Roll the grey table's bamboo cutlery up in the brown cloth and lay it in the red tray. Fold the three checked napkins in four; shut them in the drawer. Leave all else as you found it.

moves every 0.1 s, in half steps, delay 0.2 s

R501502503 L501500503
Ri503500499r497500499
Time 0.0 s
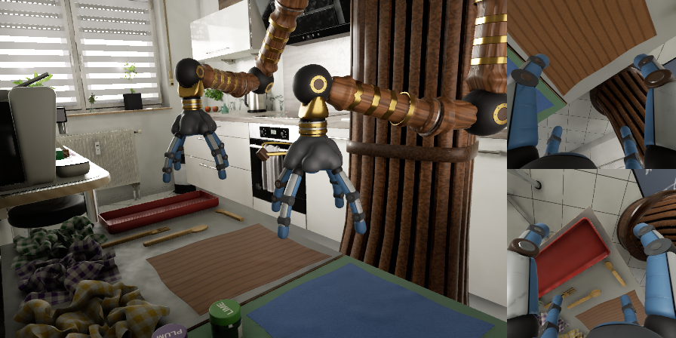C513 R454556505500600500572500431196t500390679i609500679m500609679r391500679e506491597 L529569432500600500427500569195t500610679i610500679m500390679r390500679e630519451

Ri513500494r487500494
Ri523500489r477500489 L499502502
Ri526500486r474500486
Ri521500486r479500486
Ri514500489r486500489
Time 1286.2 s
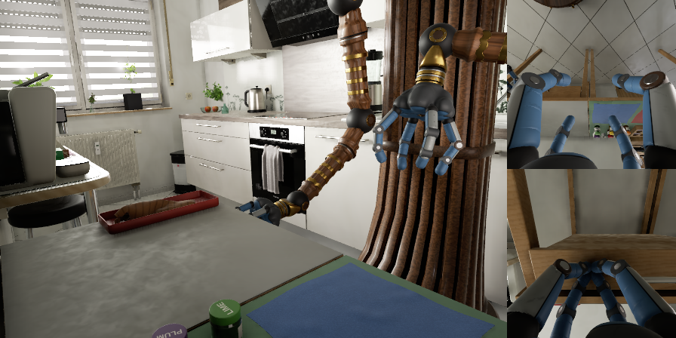C513 R477606503420509440537430440004t500488678i513499678m500511677r488500677e603534590 L588545445473594479596524483110t500565679i564500679m500435679r435500679e697492411

hold
R498502500
hold
R496500499
R496500499
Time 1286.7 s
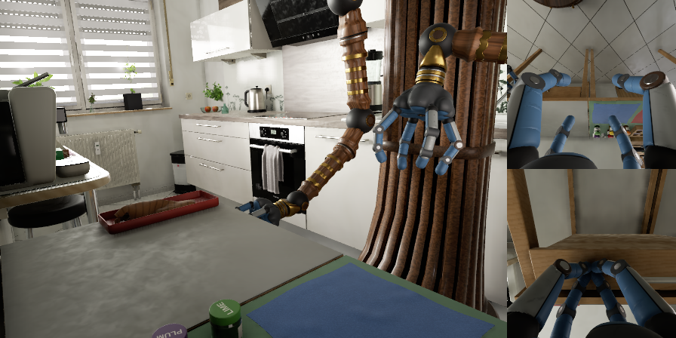C513 R477606503420509441537430440004t500488678i513499678m500511677r488500677e602534590 L588545445473594479596524483110t500565679i564500679m500435679r435500679e697492411

R496502499
R496502499
R496500499
R496500499
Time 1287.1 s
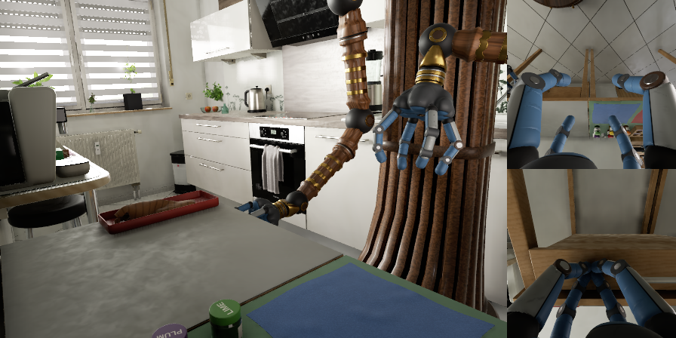C513 R476606503420509441537430440004t500488678i513499678m500511677r488500677e602534589 L588545445473594479596524483110t500565679i564500679m500435679r435500679e697492411

R496500499
R496502499
R496502499
R496500499m500498499
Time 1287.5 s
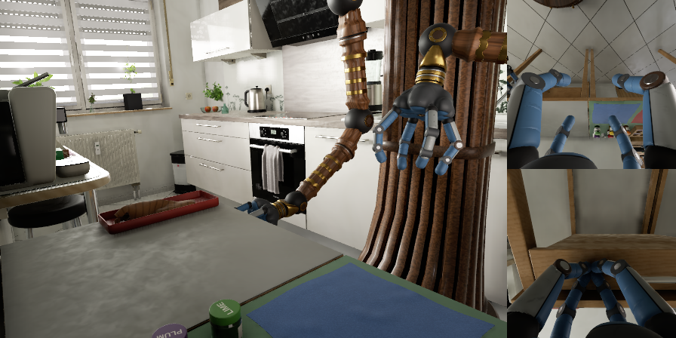C513 R475606502420509441537430439004t500488678i513499678m500511677r487500677e601534589 L588545445473594479596524483110t500565679i564500679m500435679r435500679e697492411

R496500499
hold
R498500502
R496500499
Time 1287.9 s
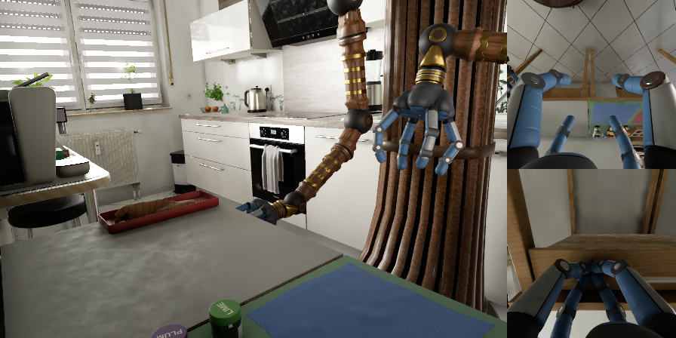C513 R474606501420509441537430439004t500488678i513499678m500511677r487500677e600534589 L588545445473594479596524483110t500565679i564500679m500435679r435500679e697492411

R496500499
R498502502
R498502502
R498500500
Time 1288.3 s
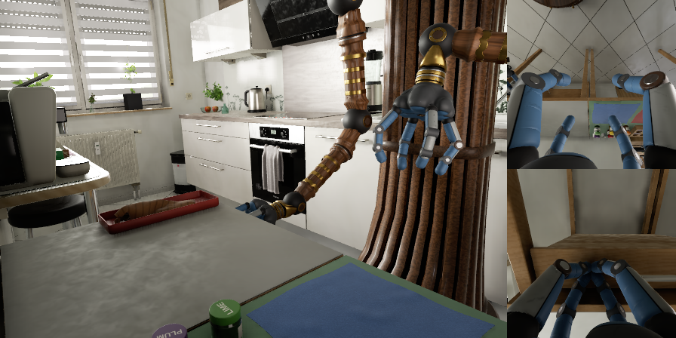C513 R473606500420509441537430439004t500488678i513500678m500511677r487500677e599534588 L588545445473594479596524483110t500565679i564500679m500435679r435500679e697492411

R496500499
hold
R498500502
R496500501
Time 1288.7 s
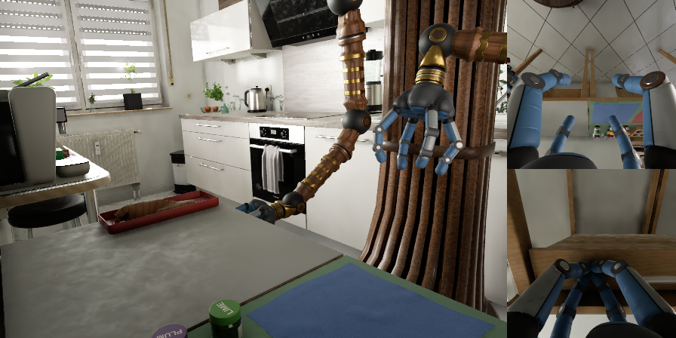C513 R473606500420509441537430439004t500488678i513500678m500511677r487500677e598535588 L588545445473594479596524483110t500565679i564500679m500435679r435500679e697492411

R496500499
R494500499
R492500498
R499500504
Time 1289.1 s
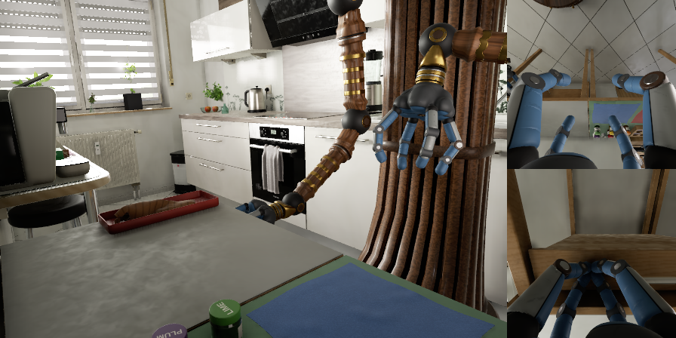C513 R473606500420509441537430439004t500488678i513500678m500511677r488500677e598535588 L588545445473594479596524483110t500565679i564500679m500435679r435500679e697492411

hold
R500500502
hold
L501500504
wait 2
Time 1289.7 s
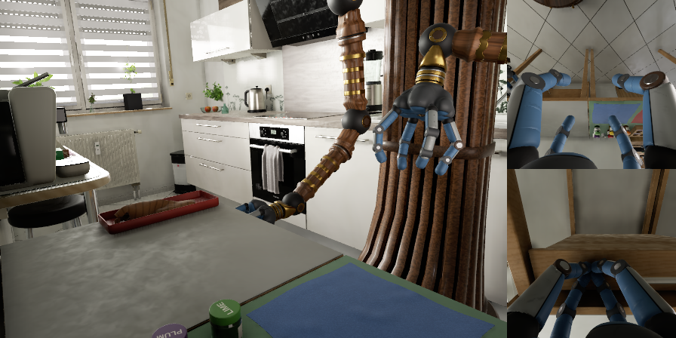C513 R473606500420509441537430439004t500488678i513500678m500511677r487500677e598535588 L588545445473594479596524483110t500565679i564500679m500435679r435500679e697492411

R505500507
R512500513
R521500519
R528500524500500498500
R531498527
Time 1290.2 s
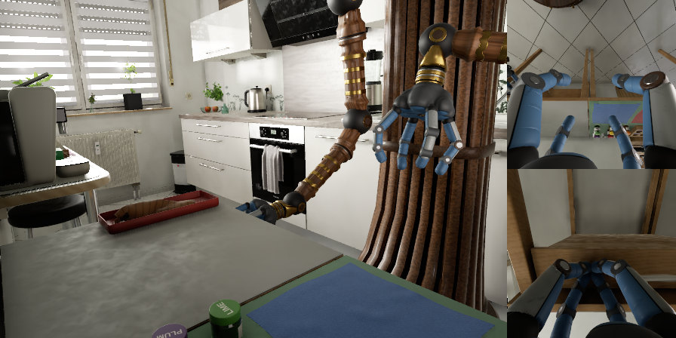C513 R474606501420509441537430439004t500488678i513500678m500511677r487500677e599534588 L588545445473594479596524483110t500565679i564500679m500435679r435500679e697492411

R537498530500498498500i498500499
R536498532t500488502i511500501m500511502r489500502
R537498530500500498500t500467504i534500503m500531504r473500503
R537496530506500493500t500452502i548500501m500550502r452500502
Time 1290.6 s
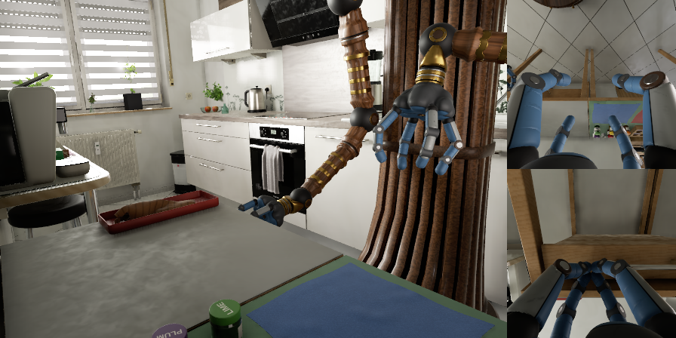C513 R482605507421511440536430439005t500487678i513499678m500511677r487500677e607533593 L588545445473594479596524483110t500565679i564500679m500435679r435500679e697492411

R536494532509500488500t500466499i538500500m500540500
R536490532509500486500t500479497i524500498m500527498r473500499
R536488532509500486500
R534484532511502486500
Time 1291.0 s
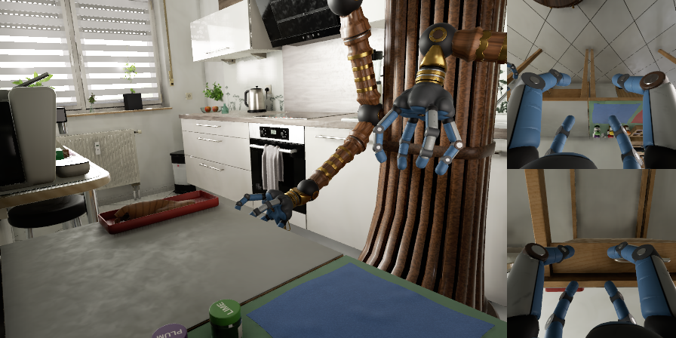C513 R490604514422520441531430435096t500441680i557500680m500557680r443500680e617530600 L588545445473594479596524483110t500565679i564500679m500435679r435500679e697492411

R534482532511502486500
R533480529511500486500
R531478529509500486500
R527476528509500486500
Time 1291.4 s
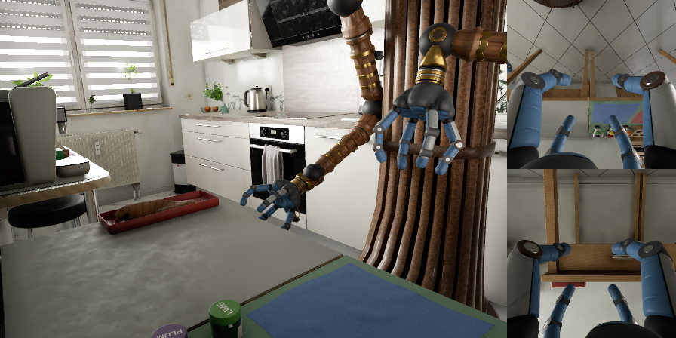C513 R498601520425534444523433429110t500435679i564500679m500565679r436500679e625526612 L588545445473594479596524483110t500565679i564500679m500435679r435500679e697492411

R523476525511500486500
R522474523511500486500
R522472523512500484500
R520466523512500482500
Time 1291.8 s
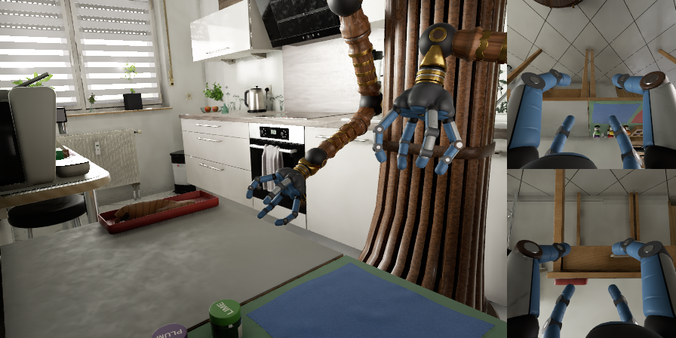C513 R504595526429547447516437424110t500435679i565500679m500565679r436500679e626521626 L588545445473594479596524483110t500565679i564500679m500435679r435500679e697492411

R518462522512500482500
R516460522514500484500
R516458520514500484500
R515456517512500482500
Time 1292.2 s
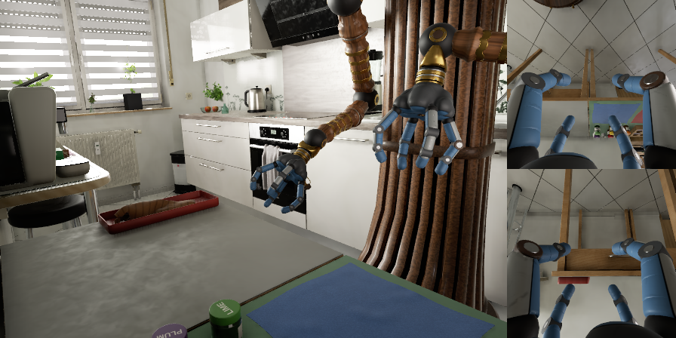C513 R508588531437561452508444418110t500435679i565500679m500565679r436500679e623516639 L588545445473594479596524483110t500565679i564500679m500435679r435500679e697492411

R513456515512500482500
R509456514514500483500
R508458512512500482500
R506458509511500486500
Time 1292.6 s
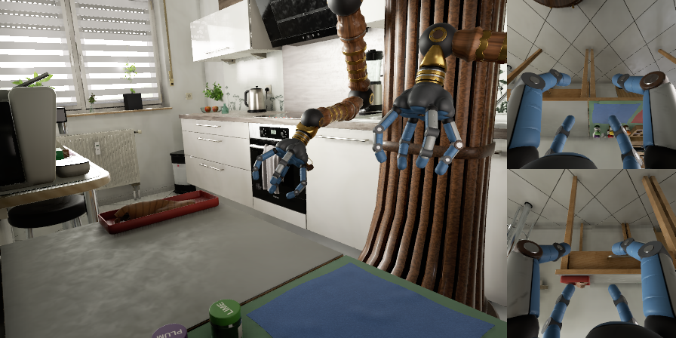C513 R512576535447575460500453412110t500435679i565500679m500565679r436500679e618515645 L588545445473594479596524483110t500565679i564500679m500435679r435500679e697492411

R504458509511500488500
R504456509509500488500
R502456509509500486500
R500458510509500486500
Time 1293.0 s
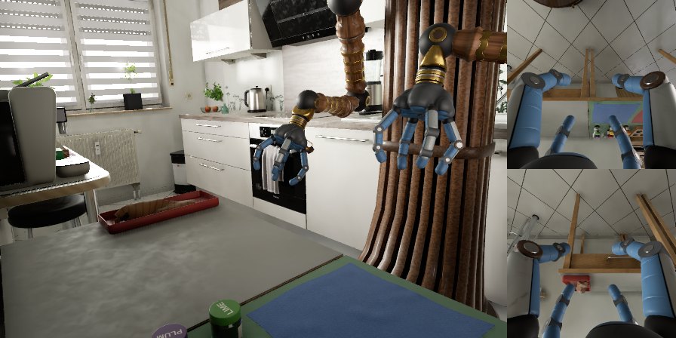C513 R514568537455582466496460409110t500435679i565500679m500565679r436500679e615516643 L588545445473594479596524483110t500565679i564500679m500435679r435500679e697492411

R498456510509502488500
R498456508511502488500
R498456508511500488500
R497460505509500488500
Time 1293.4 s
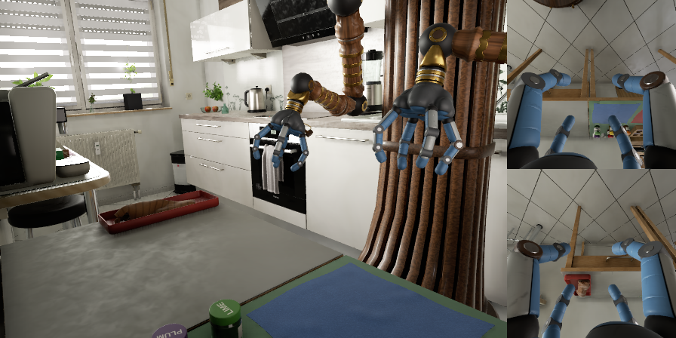C513 R515558539463589472492467406110t500435679i565500679m500565679r436500679e610521638 L588545445473594479596524483110t500565679i564500679m500435679r435500679e697492411

R495464505506500489500
R495474505506502493500
R495484503505502495500
R498492502
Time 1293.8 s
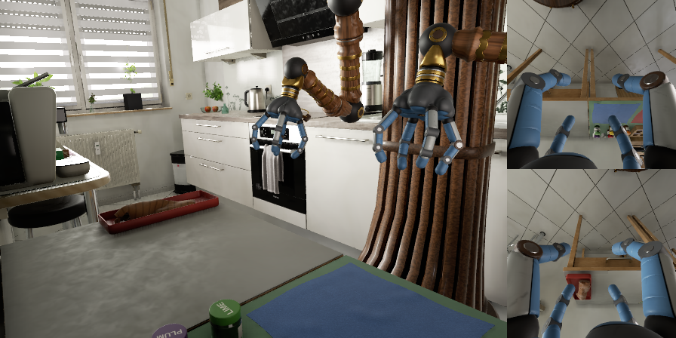C513 R515549540471593477490473404110t500435679i565500679m500565679r436500679e603527627 L588545445473594479596524483110t500565679i564500679m500435679r435500679e697492411

hold
hold
hold
hold
R497502503
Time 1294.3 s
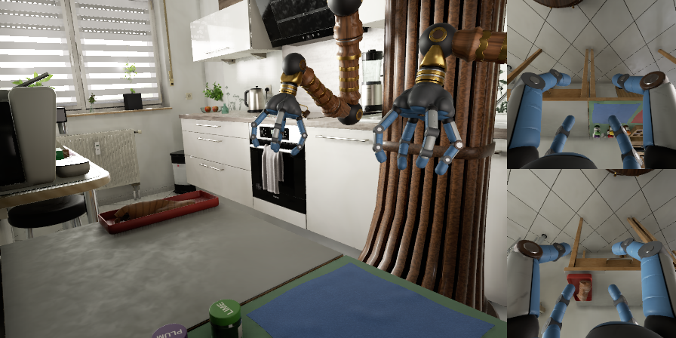C513 R515547540472594479489476404110t500435679i565500679m500565679r436500679e601528623 L588545445473594479596524483110t500565679i564500679m500435679r435500679e697492411

hold
R499504504
R499504504
hold
hold
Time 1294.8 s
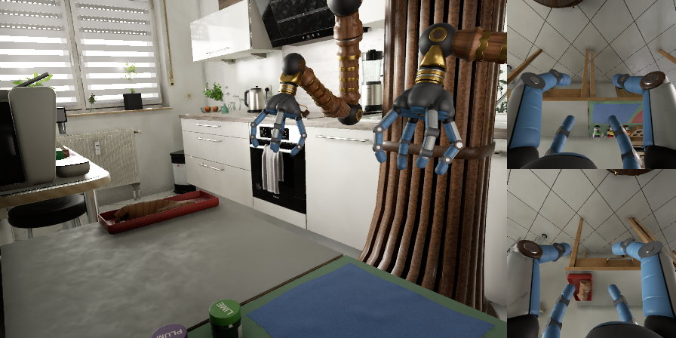C513 R515547540472594479489476404110t500435679i565500679m500565679r436500679e600529623 L588545445473594479596524483110t500565679i564500679m500435679r435500679e697492411

hold
hold
hold
hold
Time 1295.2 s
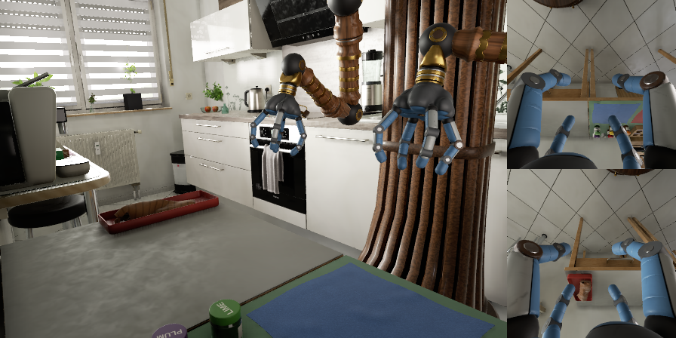C513 R514547540472594479489476404110t500435679i565500679m500565679r436500679e600529623 L588545445473594479596524483110t500565679i564500679m500435679r435500679e697492411

hold
hold
hold
hold
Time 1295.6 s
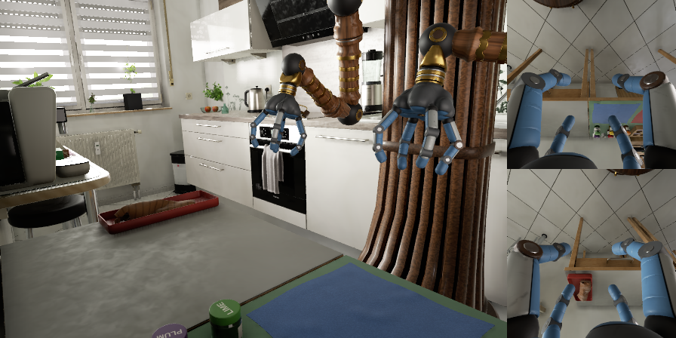C513 R515547540472594479489476404110t500435679i565500679m500565679r436500679e600529623 L588545445473594479596524483110t500565679i564500679m500435679r435500679e697492411

done
